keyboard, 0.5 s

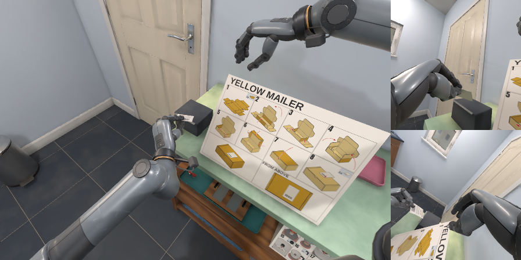R 137 238 475, -27 94 20, -73 -33 60, 18, tips 17 30 123, 25 64 125, 6 64 125, -14 64 121. L -50 422 436, 40 35 85, 55 64 -53, 0, tips 16 -40 123, 24 -49 124, 6 -45 64, -13 -42 57. Base. Camera 1395, 0 73 68, 100 0 0

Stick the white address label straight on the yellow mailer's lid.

R> x1 L> d14 r21 s31 k3 q17 l2
